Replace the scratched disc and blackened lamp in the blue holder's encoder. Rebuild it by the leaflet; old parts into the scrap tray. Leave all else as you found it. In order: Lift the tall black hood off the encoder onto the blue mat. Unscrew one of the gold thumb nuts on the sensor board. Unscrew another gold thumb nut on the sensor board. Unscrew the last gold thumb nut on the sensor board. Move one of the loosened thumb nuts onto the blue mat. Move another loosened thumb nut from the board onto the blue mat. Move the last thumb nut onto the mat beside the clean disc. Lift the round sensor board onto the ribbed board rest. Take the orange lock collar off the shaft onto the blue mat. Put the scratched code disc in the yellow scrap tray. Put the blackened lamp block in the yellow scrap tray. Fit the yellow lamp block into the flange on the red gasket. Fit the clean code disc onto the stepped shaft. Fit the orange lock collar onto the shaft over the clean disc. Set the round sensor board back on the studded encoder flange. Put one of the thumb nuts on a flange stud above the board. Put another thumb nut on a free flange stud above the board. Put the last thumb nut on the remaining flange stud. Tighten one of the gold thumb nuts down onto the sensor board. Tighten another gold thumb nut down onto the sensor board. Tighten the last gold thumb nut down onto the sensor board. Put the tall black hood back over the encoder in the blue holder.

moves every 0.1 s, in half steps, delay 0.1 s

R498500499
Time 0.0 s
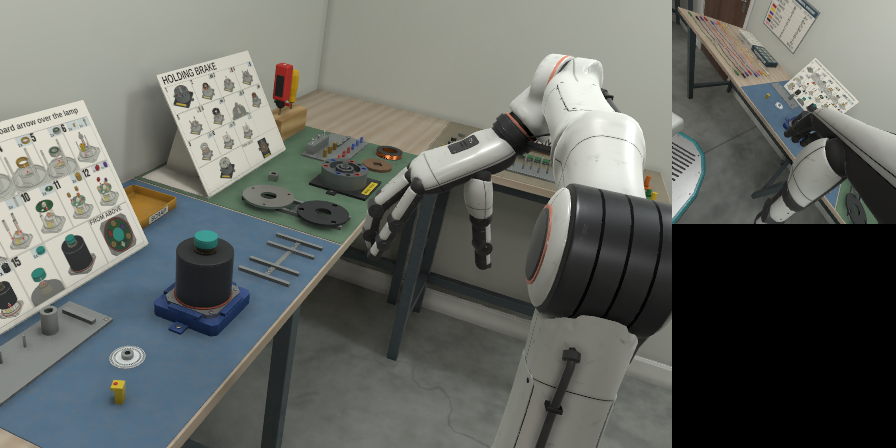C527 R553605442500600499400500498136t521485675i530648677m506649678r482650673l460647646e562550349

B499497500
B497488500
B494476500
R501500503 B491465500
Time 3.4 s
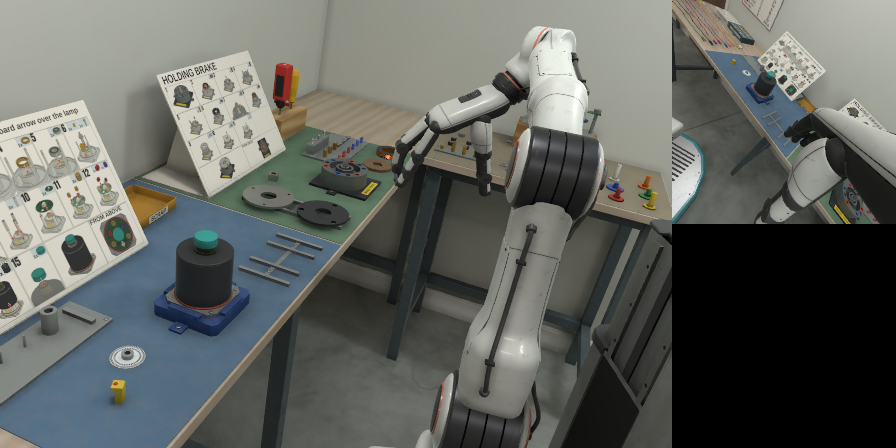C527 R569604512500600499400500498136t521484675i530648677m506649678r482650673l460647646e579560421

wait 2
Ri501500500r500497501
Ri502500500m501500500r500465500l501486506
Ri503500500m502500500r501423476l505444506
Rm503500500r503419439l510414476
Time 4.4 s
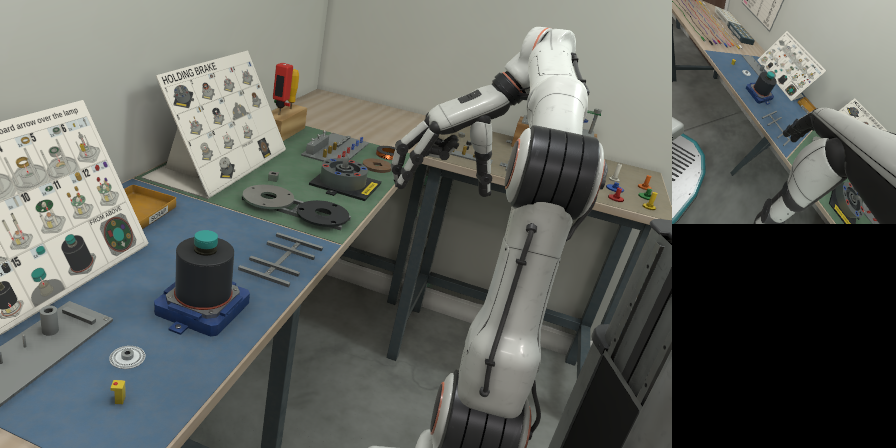C527 R569605512500600499400500498136t521484675i533648677m509649678r485556601l469554592e579560421

R488500493500502500500t500503501i501494501m500497500r500501494l501501494
R441506473500510500500t500509501i501488501m500491500
R395510454500518500500t500511501i500486500m500488500
R377512445503522499500t500511500i500489500m500488500
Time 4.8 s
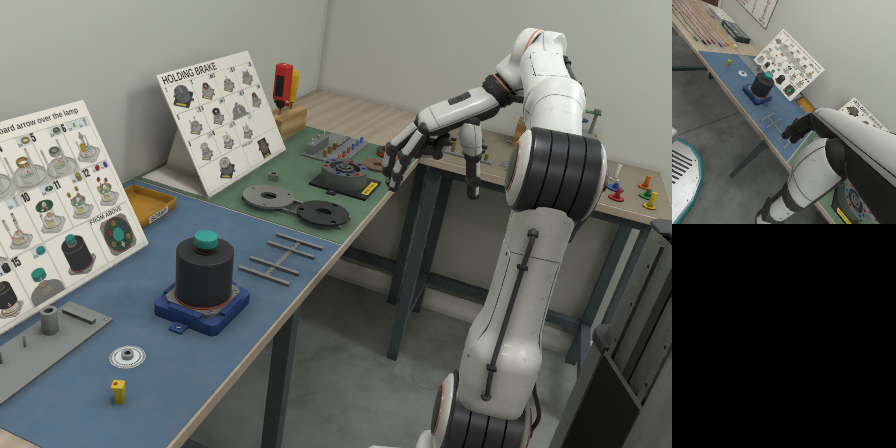C527 R561606509500600498400500503128t521491677i534638678m509643678r486557594l470556585e577559416

R374512445502522501500t500511500i500496500m500489500
R374512445501522503500t500506500i500497500m500495500
R375514444502522504500t500502500i500499500m501500500
R375512444504522505500t500507501i500495500m500497500r500500498l500500499
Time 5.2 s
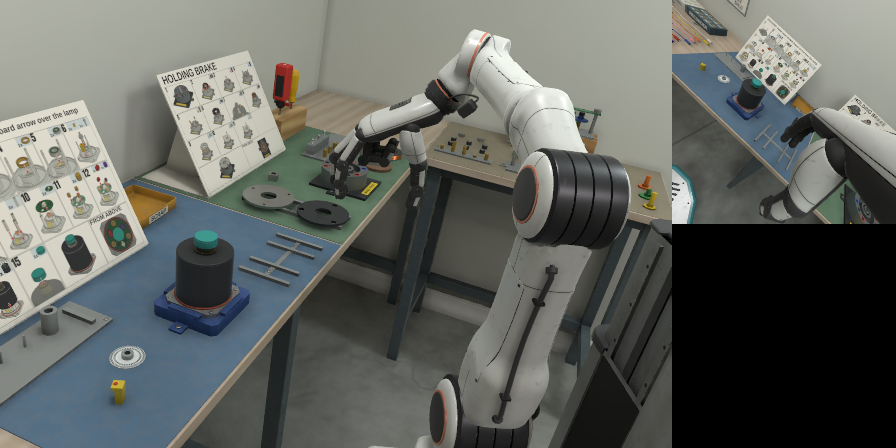C527 R534609498502600498402502520107t522502677i534630678m509631678r486557594l470556585e575558398

R375512444502522504500t500502500i500499500m500497500r500501500l500499500
R377512445502522504500t500506500i500497500r500500499l500500499
R382512448502522504500t500498500i500501500r500500501l500500501
R380512447503522507500
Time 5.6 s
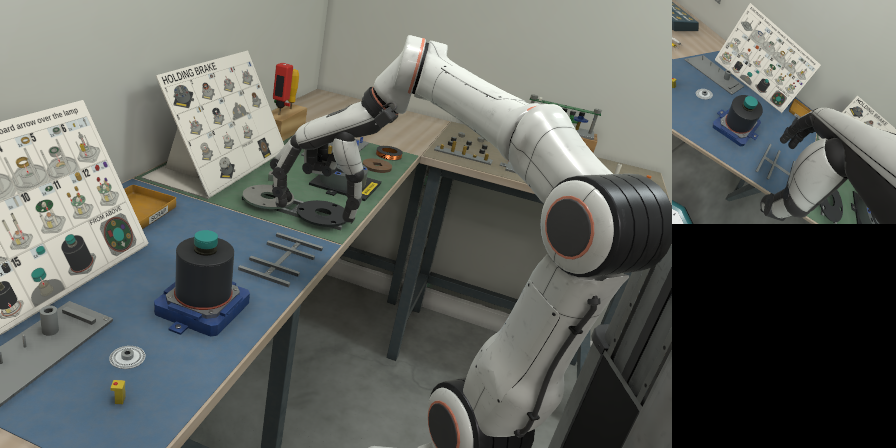C527 R508612486502600499407503536100t522507677i534627678m509629678r486557593l469555584e582560388

R380514447503520507500
R378514446502520504500i500501500l501500500
R378516446501522503500
R385518450501520506500
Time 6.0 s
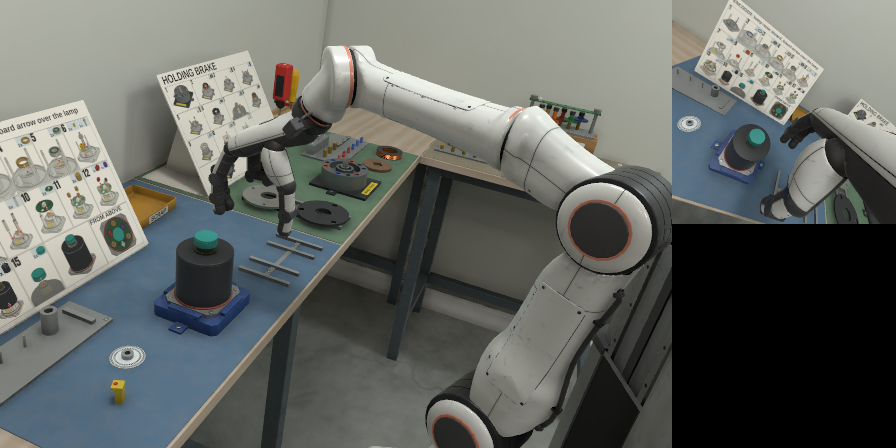C527 R482616475502600500414502551103t521504677i534629678m509629678r486557594l470555585e587560392

R400520457501516506500
R440516472
R479506489
R498498499500502504500
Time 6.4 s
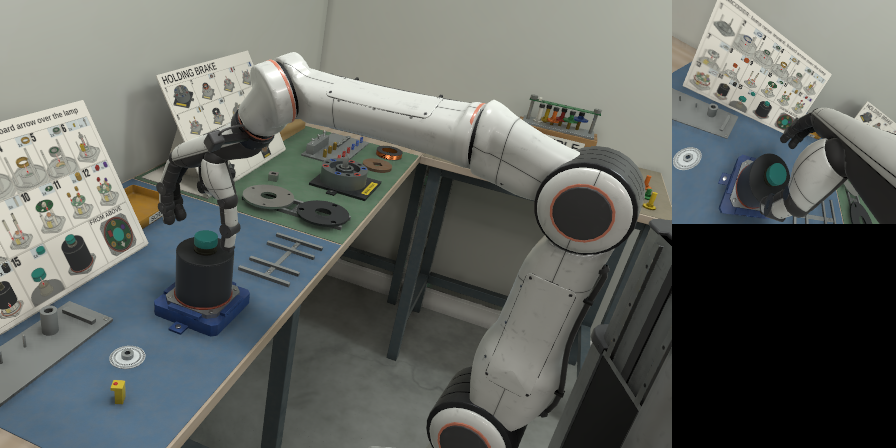C527 R464619468501600500419501559103t522504677i534629678m509629678r486557594l470555585e582559400

R502498501
hold
hold
R507522500
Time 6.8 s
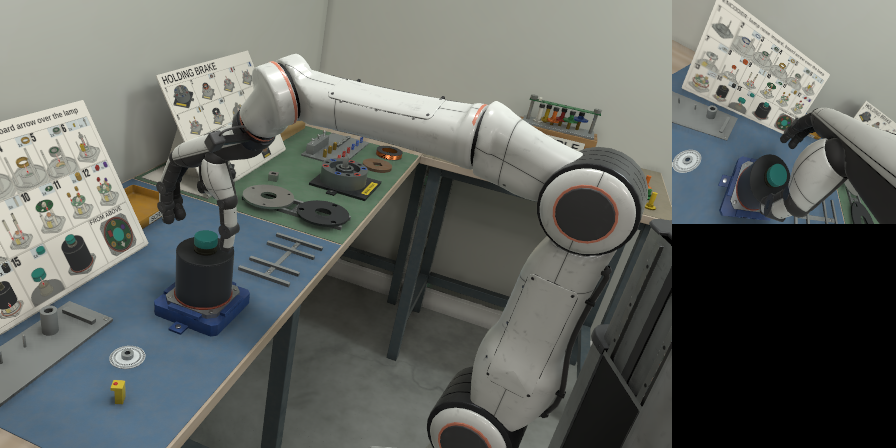C527 R464619468500600500420500560103t522504677i534629678m509629678r486557594l470555585e583559400

R513544498
R515554498
R515550498
R510540499
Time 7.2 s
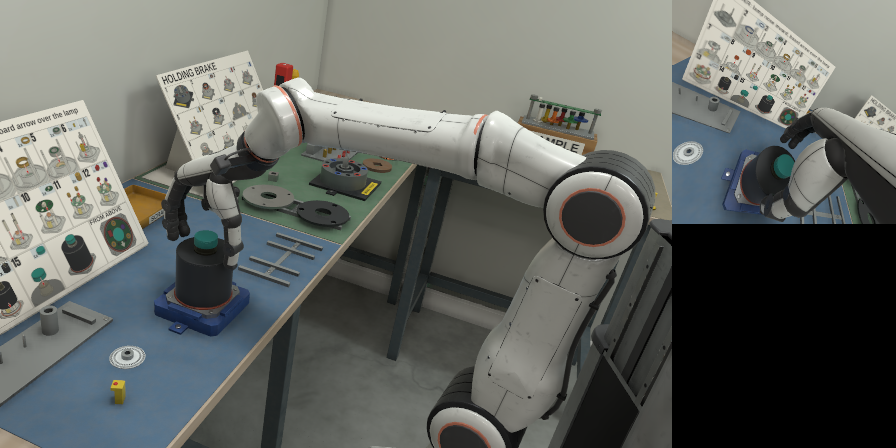C527 R467629468500600500420500560103t522504677i534629678m509629678r486557594l470555585e584559399

R503526499
R500512500
hold
hold
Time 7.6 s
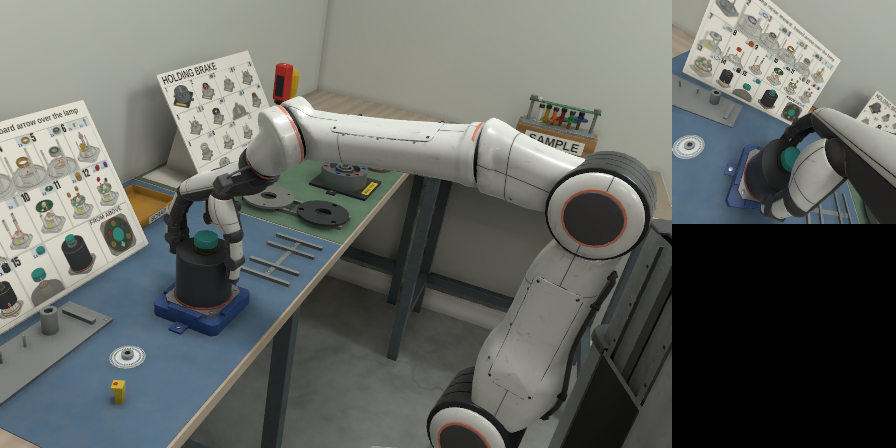C527 R467634468500600500420500560103t522504677i534629678m509629678r486557594l470555585e585559398

Rt500501500i500497500m500497500
Rt500506500i500492500m500492500
Rt500510500i500488500m500488500
Rt500510500i500488500m500488500
Rt500498500i500499500m500499500
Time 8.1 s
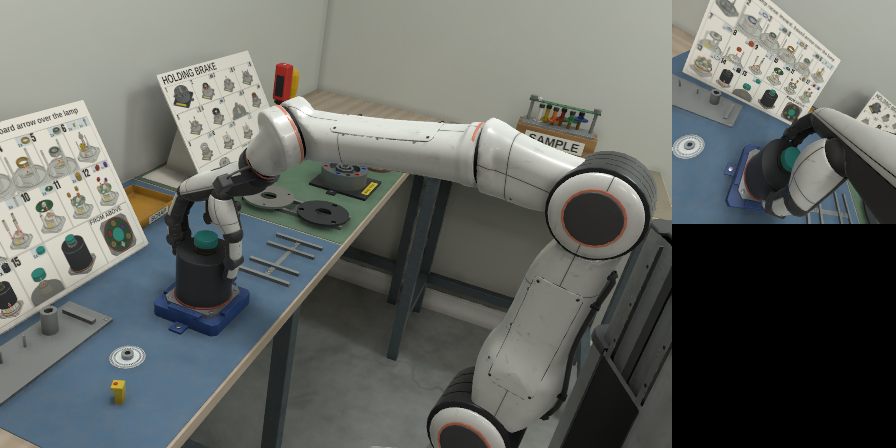C527 R467634468500600500420500560090t522510677i534621678m509621678r486557594l470555585e585559399

Rt500514500i499494500m500494499r500500498l500500498
Rt501532497i499486499m500486497r500500496l501500496
Rt502545493i498478498m499479495r500500496
Rr500500496l501501496
Rt503545492i498475497m500476495r500500496l501501496
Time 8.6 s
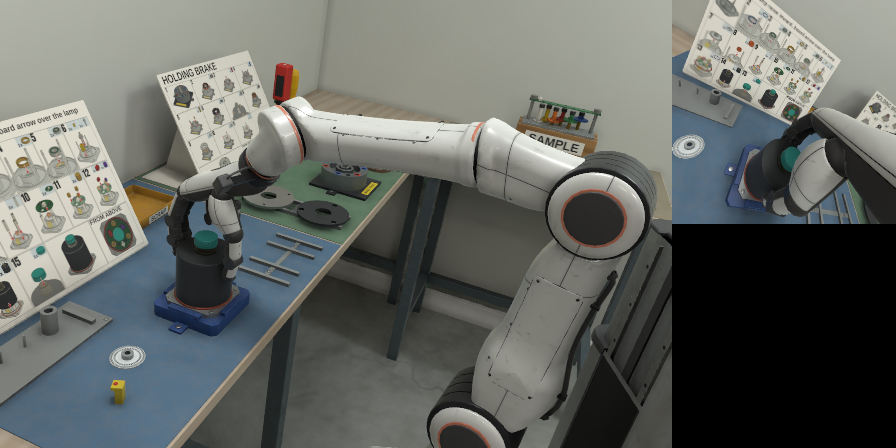C527 R468634467500600500420500560087t521512677i534620678m509620678r486557590l470555581e585559399

Rr500501496
Rr500501496l500501497
Rr500501496l500501497
hold
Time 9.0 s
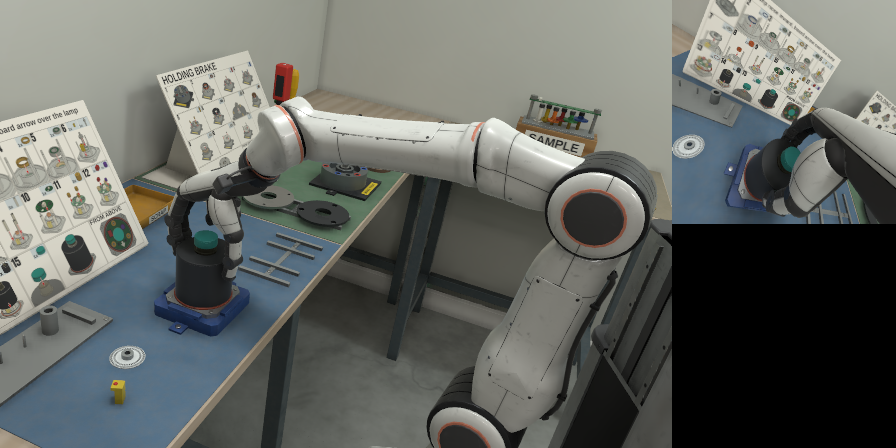C527 R468634468500600500420500560087t521512677i534620678m509620678r486557585l470557577e585559399

Rr499501497l500501497
R501498498
Rr500502498l500501498
hold
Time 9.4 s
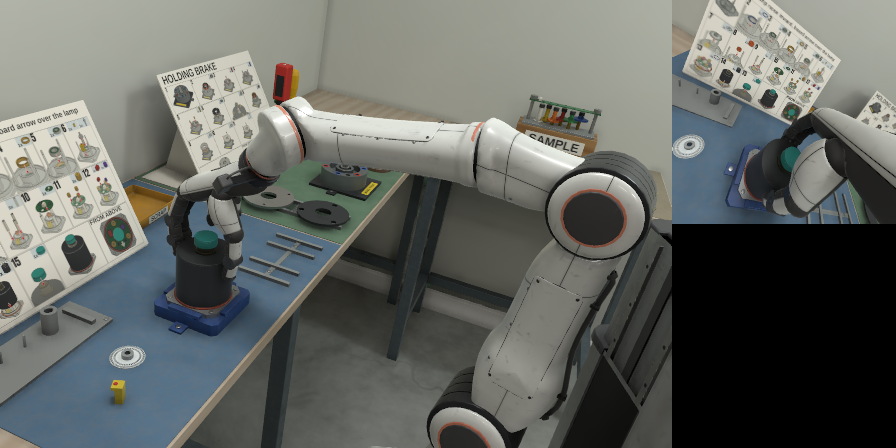C527 R468634468500600500420500560087t521512677i534620678m509620678r486558581l469558573e585559399

Rr500502499l500501499
hold
Rr499502499
R501492498
R501484498
R501476498
R501466498
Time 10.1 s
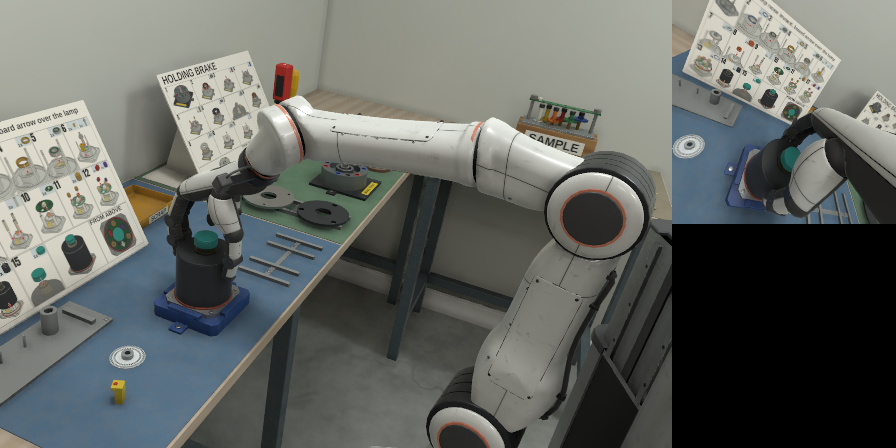C527 R467633467500600500420500560087t521512677i534620678m509620678r486561580l469560572e585559399

R503460499
R500446500
R500428500
R500420500
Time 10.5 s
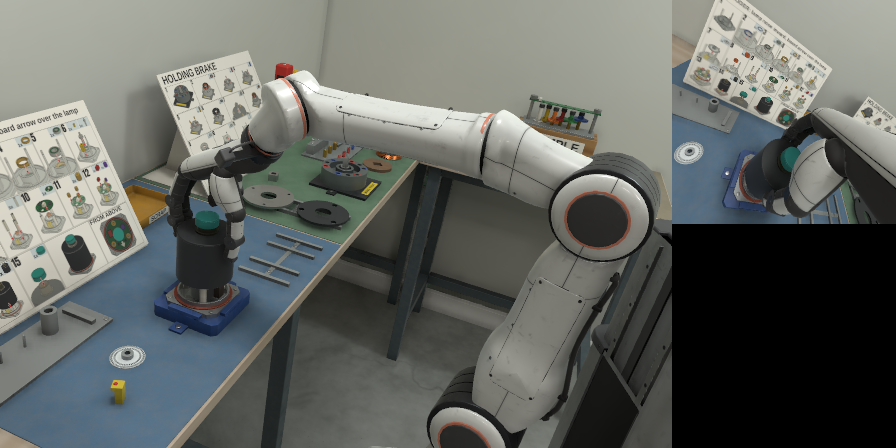C527 R468622467500600500420500560087t521512677i534620678m509620678r486561580l469560572e586559398

R500426514
R502442539t504545492
R502466569
R503486598
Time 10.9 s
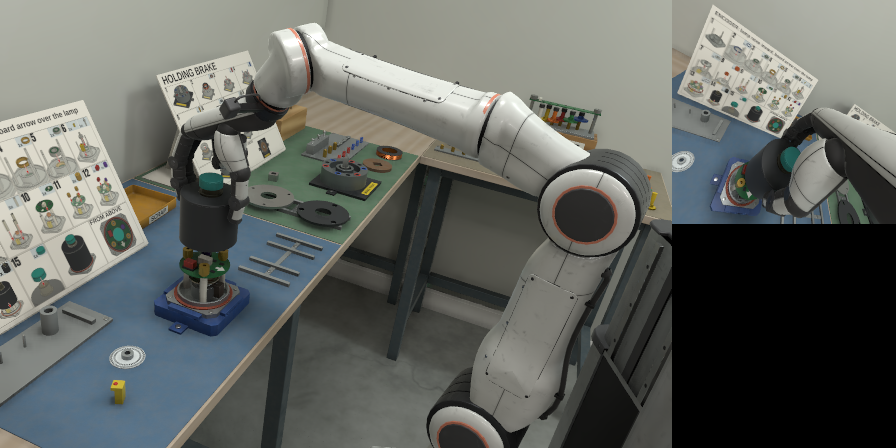C527 R468608473500600500420500560087t522512677i534620678m509619678r486561580l469560572e583559399

R503508613
R504530611
R504546604
R503556601
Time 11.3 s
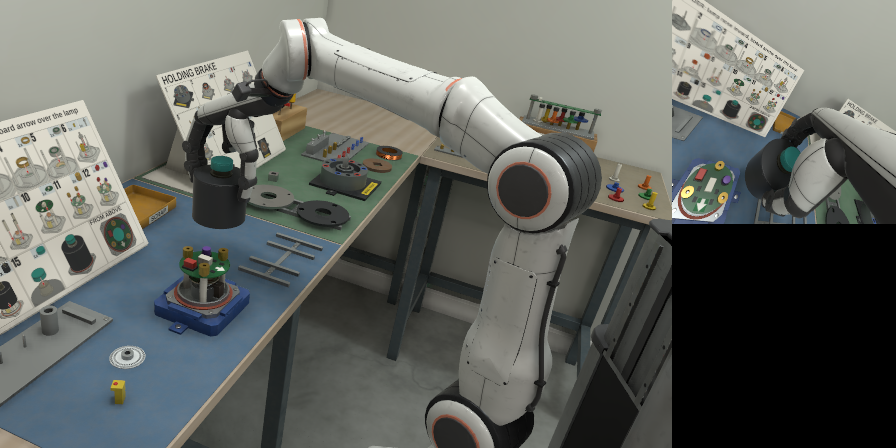C527 R468611497500600499420501560087t522512677i534620678m509619678r486561580l469560572e571558408

R503562601
R504564599
R503562598504502500500
R504560596
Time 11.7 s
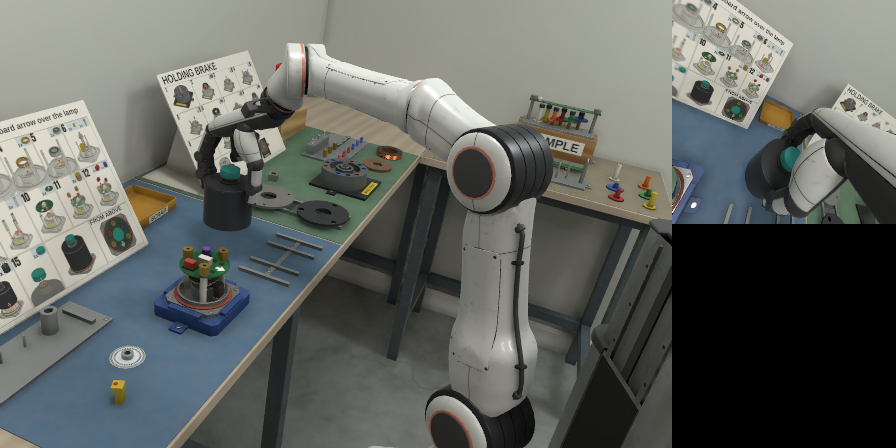C527 R469625519500600499420501560087t522512677i534620678m509619678r486561580l469560572e562560421

R503562579
R503566552
R501554524
R500532507
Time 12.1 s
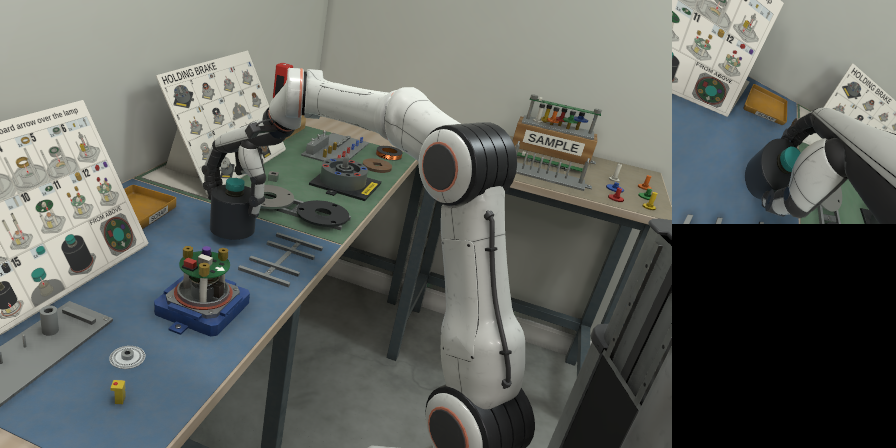C527 R470639534501600499420501560087t522512677i534620678m509619678r486561580l469560572e556565433

R499508497
hold
hold
hold
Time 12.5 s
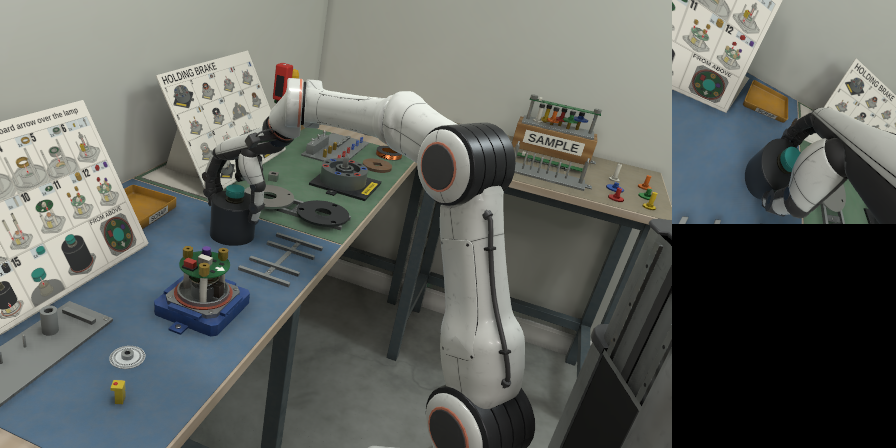C527 R469642535500600500420500560087t522512677i534620678m509619678r486561580l469560572e556565434

hold
hold
R500500496
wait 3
Rt501523498i499488499m500488498
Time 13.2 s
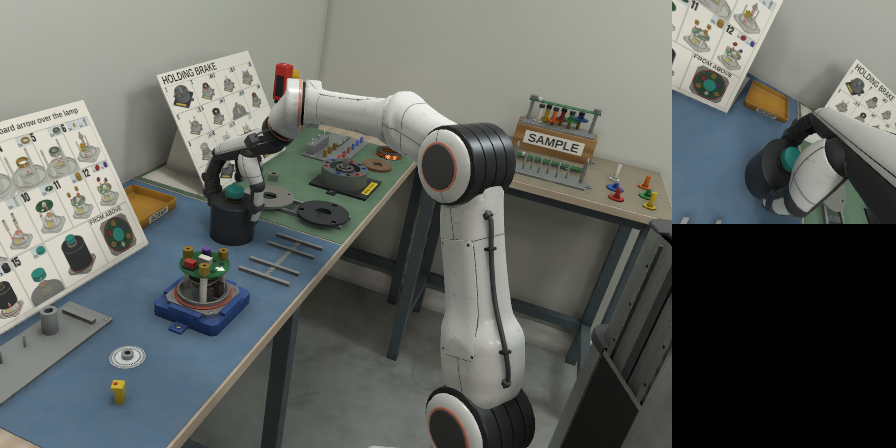C527 R469642535500600500420500560087t522511677i534620678m509619678r486561580l469560572e556565434

Rt500501500i500500501m500499500
Rt500499500i500501500m500501500
Rt500499500i500502500m500502500
Rt500499500i500502500m500502500
Rt500499500i500503500m500503500
Rt500493500i500507500m500508500r500497504l501497503
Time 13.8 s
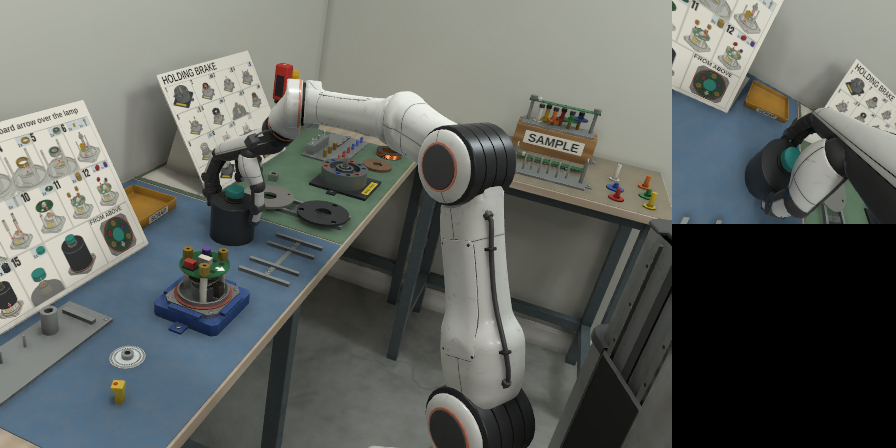C527 R469642535500600500420500560093t522508677i534622678m509622678r486561580l469560572e556565434

Rt500496500i500505500m500506500r500498504l500498504
Rt499498500m500503500r500497509l501498508
Rt499501500r500500506l501499505
R501480498t500495500i500506500m500506500r500499504
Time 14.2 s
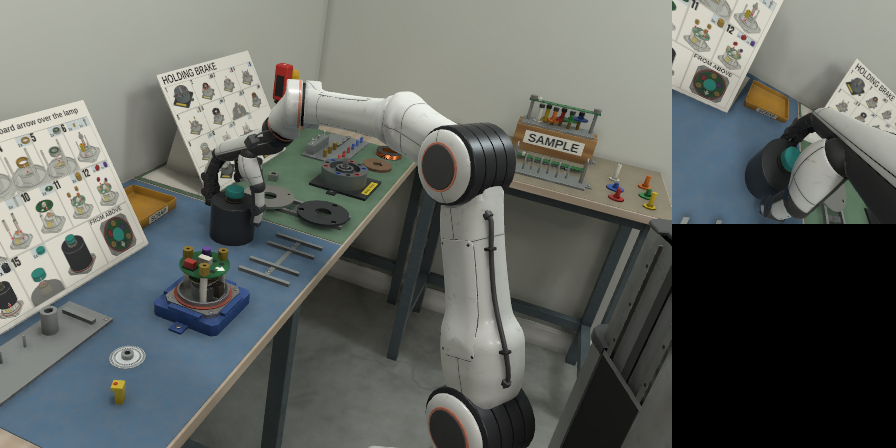C527 R469642535500600500420500560103t522504677i534628678m509628678r486558585l469557577e556565434

R501450498t500489500i500512500m500512500r500500503l500500502
R501428498t500485500i499513500m500516500r500500503l500500502
R501424498t500486498i499510500m500515500r500500503l501500502
R501424498r500500503l501500502
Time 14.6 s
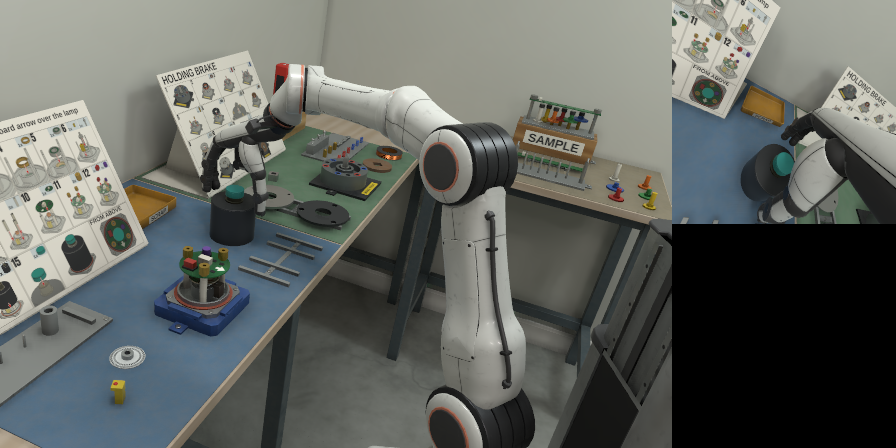C527 R469633535500600500420500560126t521493677i534640678m509640678r486558591l469556581e556565433

R499426497t500496499i500506499r500499502l501500502
R501442498
R501472498l500499501
R501494498
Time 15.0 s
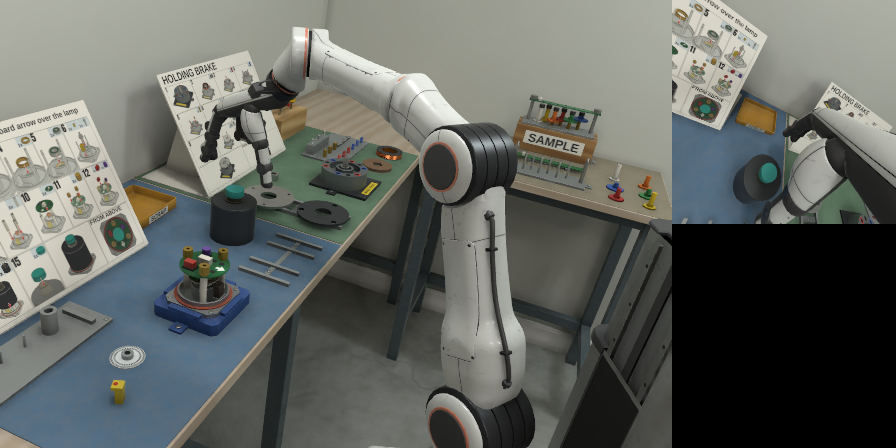C527 R469618535500600501420500560136t521484675i533648677m509649678r486557594l470556584e556565433

hold
hold
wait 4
Ri497502499m499482499
Ri493502499m497444485
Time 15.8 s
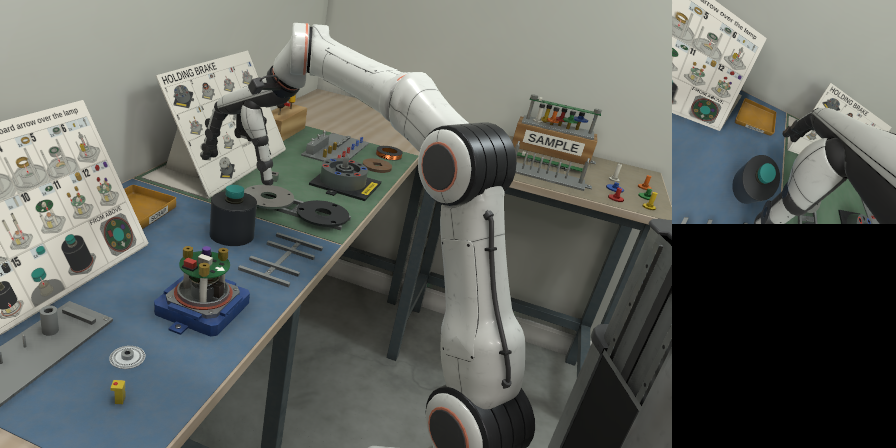C527 R469618535500600500420500560136t521484675i533647678m509648678r486557594l469555584e556565433

Ri490502498m499421452
Ri492502498m501439433
Rm503473448
hold
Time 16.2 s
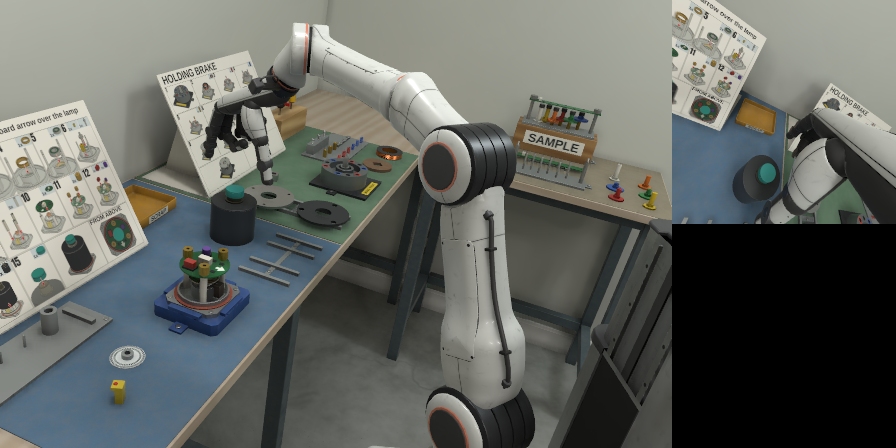C527 R469618535500600500420500560100t521484675i522648676m508564619r486557594l469555584e556565433

Rm500499494
Rm500500498
hold
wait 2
R497502482500482500500t500508501i499489502
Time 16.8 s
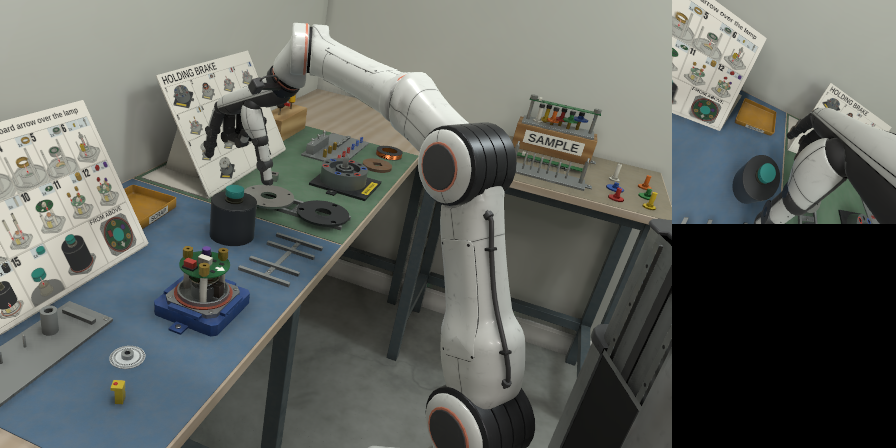C527 R469618535500600500420500560100t521484675i522648676m509562606r486557594l469555584e556565433

R492506464501466503500t500510501i499487502
R490508459501462503500t500509501i500489502
R490506459501460503500t500507501i500493501
R491508457499460502500t500506500i500494500
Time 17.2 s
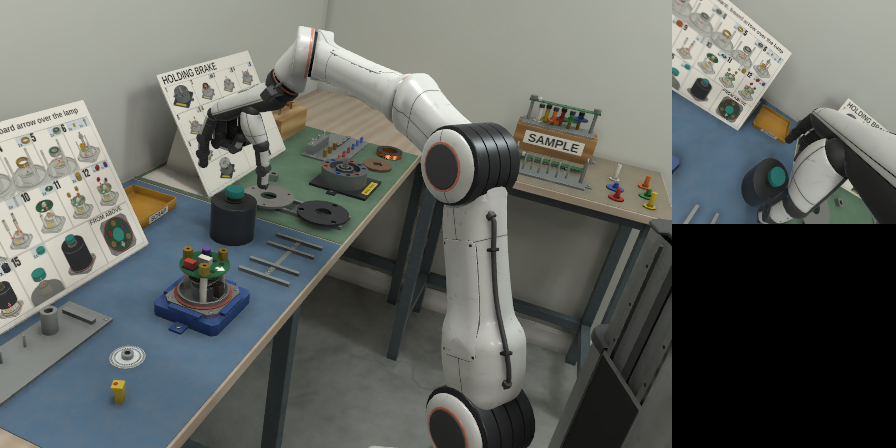C527 R467619528499600501408499539083t522495676i521635678m509562606r486557594l469555584e557565433

R492508460499462502500t500506500i500496500
R492508460499462502500t500504500i500496500
R490508459499460502500t500505500i500496500
R490506459499460502500t500505500i500496500
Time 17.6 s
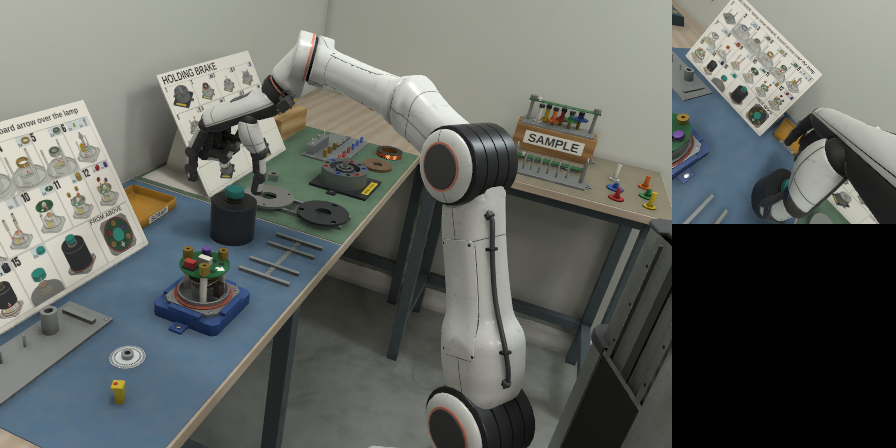C527 R465621519498600501401498511073t522501677i521629678m509562606r486557594l469555584e556565433

R490506459497460501500t500505500i500496500
R491508457497460501500t500505500i500496500
R491510457497462501500t500505500i500496500
R491508457497462501500t500505500i500496500
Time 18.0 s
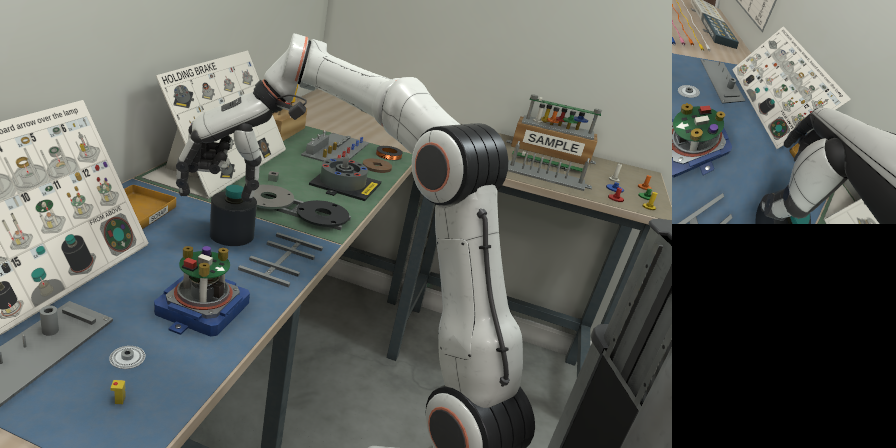C527 R463623510497600500402497480063t522508677i521623678m509562606r486557594l469555584e554566436

R490508459497460501500t500505500i500496500
R490508459497460501500t500505500i500496500
R490508459497460501500t500504500i500495500
R491510457497460501500t500504500i500495500
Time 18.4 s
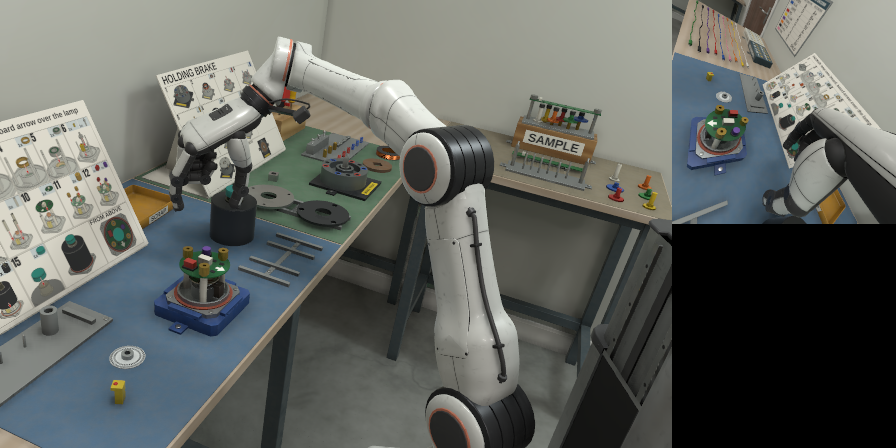C527 R460625501496600499412496452055t522514677i521618678m509562606r486557594l469555584e551568439

R492510460497462501500t500504500i500495499
R491508457497462501500t500504500i500495495
R491508457498460499500t500504499i500495492
R491508457497460498500t500504496i500496491
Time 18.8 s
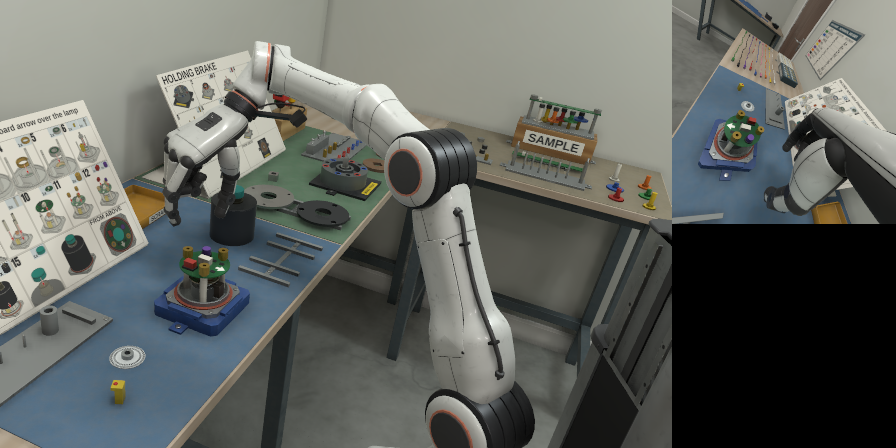C527 R458627492495600497430494428046t522519677i521610675m509562606r486557594l469555584e546571441

R491510457496460500500t499504493i500496491
R493514463498464499500t500504492i501496491
R494516468498470499500t500501498i502496491
R497510482497484498500i501496493
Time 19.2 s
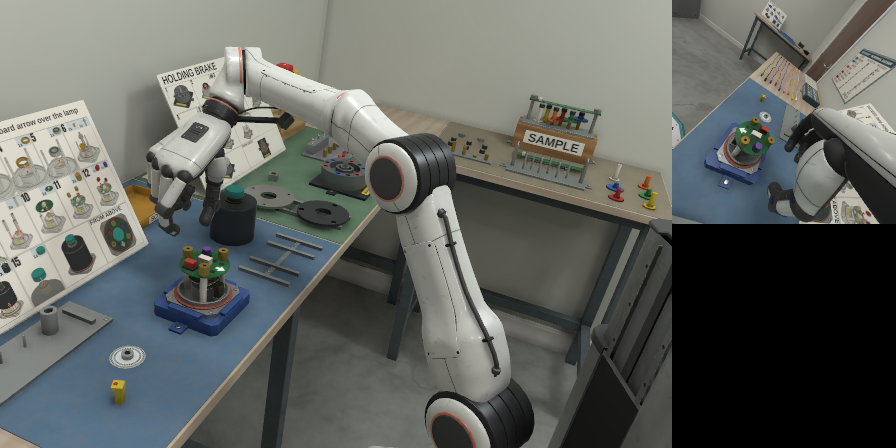C527 R456630484496600495453494412037t522525669i522604662m509562606r486557594l469555584e540574443

Rt500504495i501495496
R501500498498500499500t501506489i501495498
R501498498t501505489
Rt501503491i501495500
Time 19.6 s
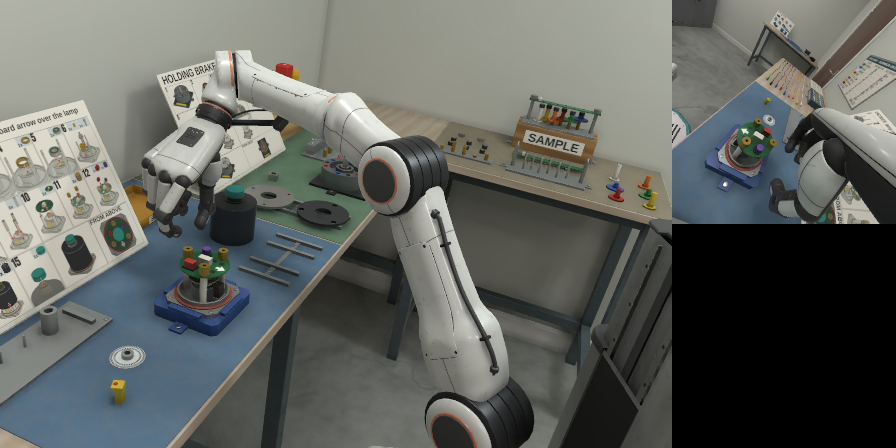C527 R456631482497600493457493410029t522530662i524598656m509562606r486557594l469555584e538576444

Rt501503494i500495500
R503498499t501503497i500495500
Rt500504499i500495500
Rt500503500i500495500
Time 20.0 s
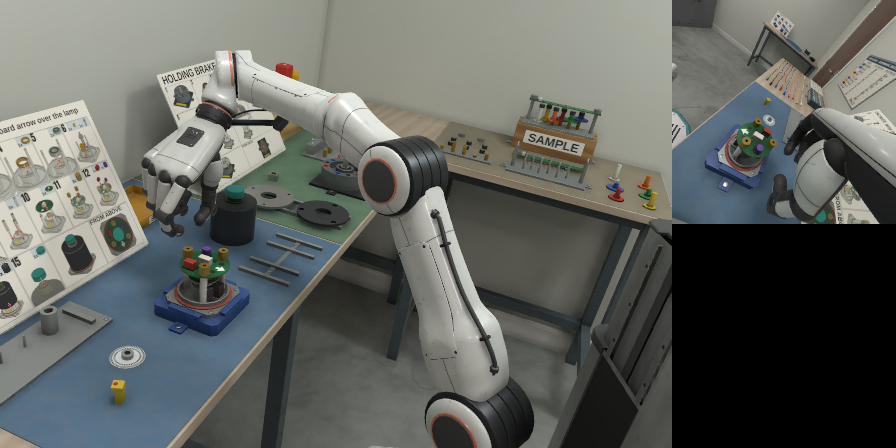C527 R456631482497600493457493410023t523533654i524592656m509562606r486557594l469555584e538576444

Rt501506500i501495500
Rt501506500i501495500
R503498499t501505500i501495500
Rt500504500i500495500
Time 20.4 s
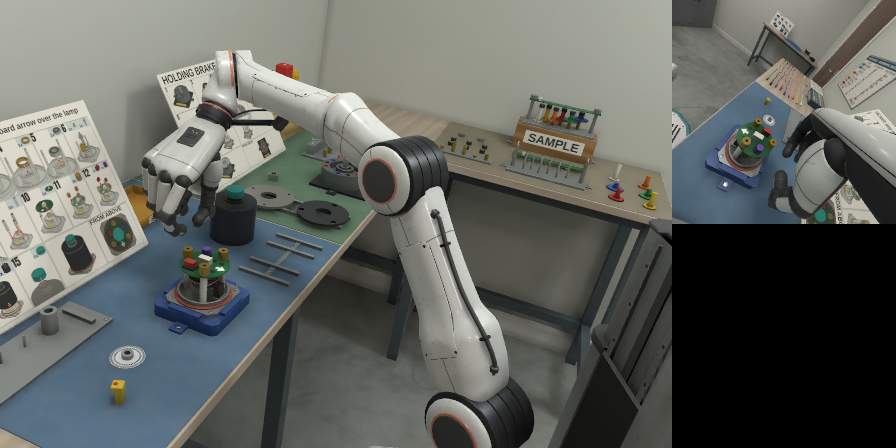C527 R456631482497600493457493410013t524540655i525586657m509562605r486557594l469555584e538576444

Rt500504500i500495500
Rt500504500i500495500
Rt500505500i500495500
Rt500505500i501495500
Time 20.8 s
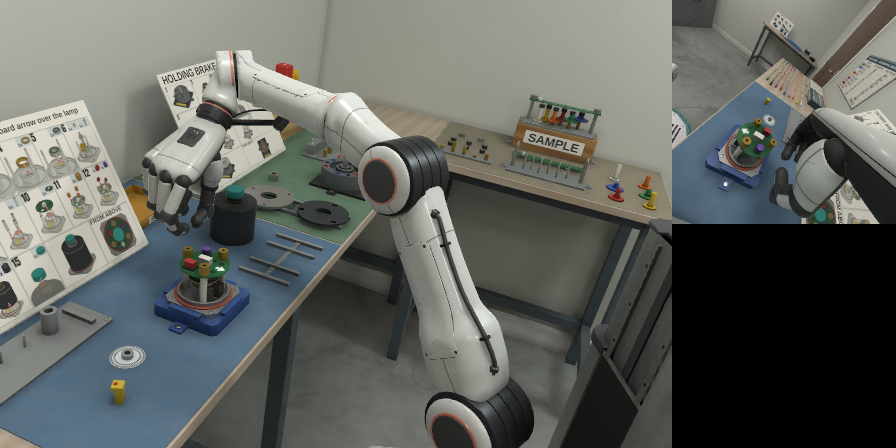C527 R456631482497600493457493410006t524544655i526581657m509562605r486557594l469555584e538576444

Rt500505500i501495500
Rt500505500i501495500
Rt500505500
R501502498t500505500
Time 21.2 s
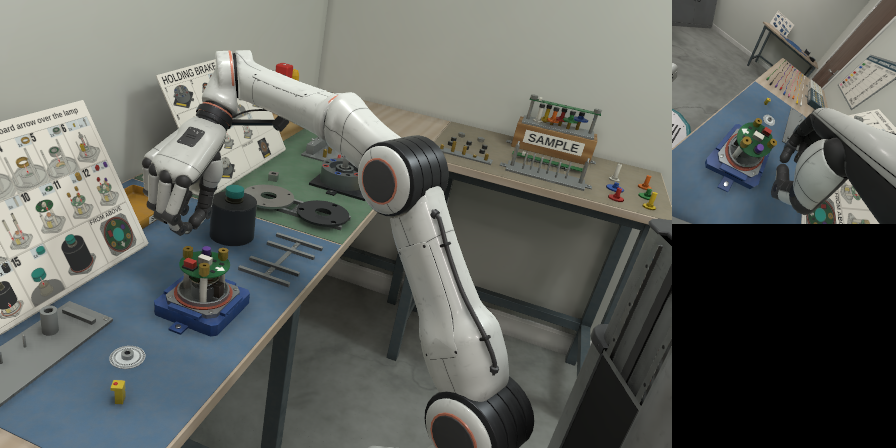C527 R456631482497600493457493410000t524551655i527575657m509562605r486557594l469555584e538576444

R501510498t500505500
R501516498t500505500
R501518498t500505500
R501518498t500502498i500497498l501500500
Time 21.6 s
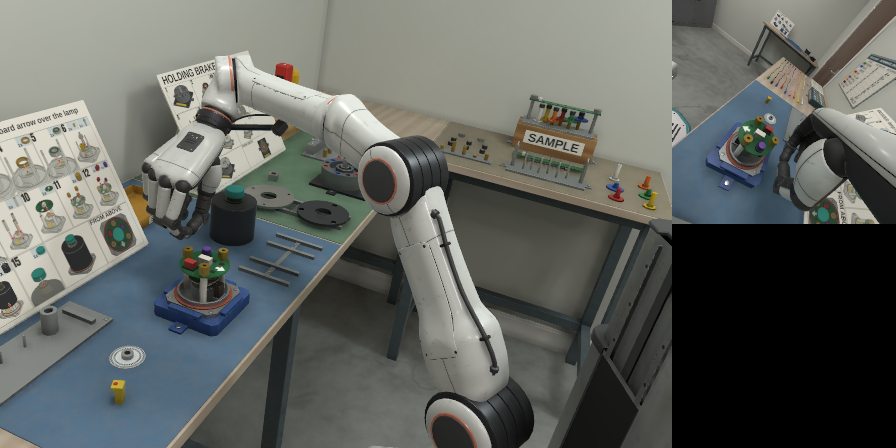C527 R456634482497600493457493410000t524556655i527575658m509562605r486557594l469555584e538576444

R501518498t500502498m500500496r500501497l501501497
R501514498502502501500m500499495r500500496l501501496
R501506498t501502499m500500495r500500496
Rm500500496r500501496l500501497
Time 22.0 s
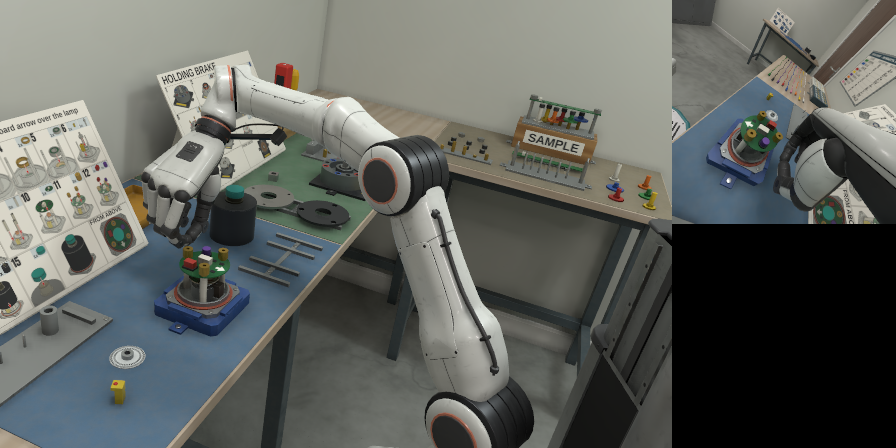C527 R456638482497600494457493410000t524556654i527574657m509561601r486557590l470556581e538576444

Rm500501497
Rm500500498r500501497l500500498
R510498495i500498499m500500498
R529498487
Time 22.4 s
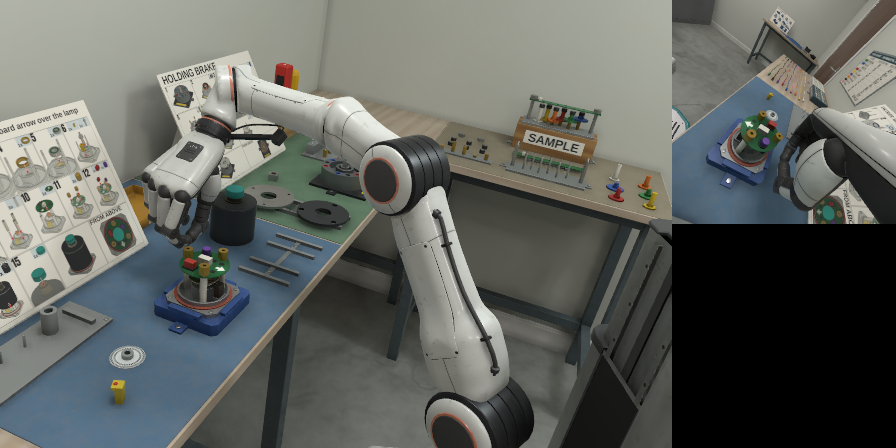C527 R456637482497600494457493410000t524556655i527574657m509562598r486558587l470557578e538576443

R527498475t500501499
R501496456i500499499
R483498436
R480498422i500502500
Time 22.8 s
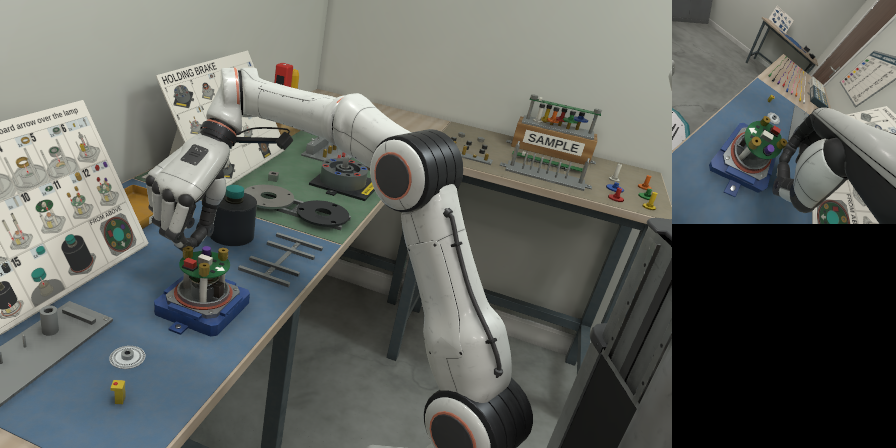C527 R457637477497600493455493411000t524555654i527572656m509562596r486558586l469557578e542572440

R484496424
R485498425i501498499
R479498440t506511495i501493496m500500501
R472498473t508519490i503486491m500500499r500501499l501501499
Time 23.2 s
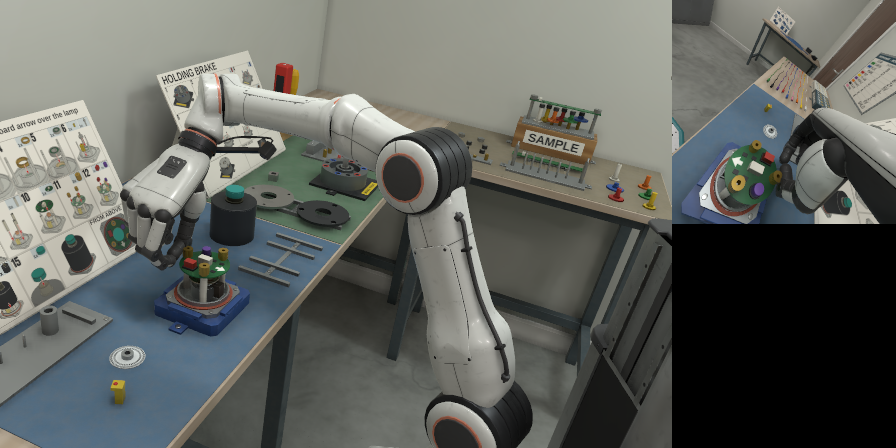C527 R452637462497600494457494410000t519554655i527572656m509562597r486558586l469557578e543569433

R482498514t508524487i504482487m500501497r500501497l500501497
R506500563i504482488m500500496r500501496
R530500592499500502500m500500496r499501496l500501497
R544498600m500501496r499501497l500501497
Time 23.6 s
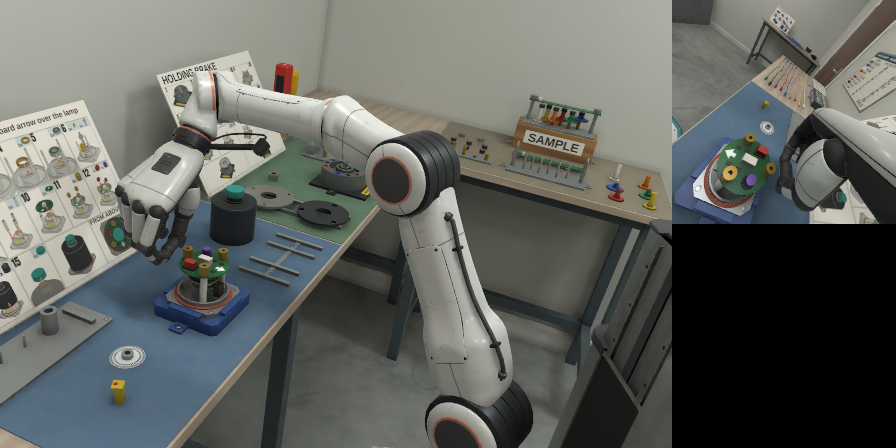C527 R451637469497600494457494410000t521558653i527571655m510562593r486559583l469558575e540571435

R544498574t506517490i504485490m500501496r500501496l500501497
R538500526t505512493i502490493m500501496l500501497
R522498480t504507496i502494496m500501496r500501497l500501497
R495496452t503502498i501499499m500501496r500501497l500501497
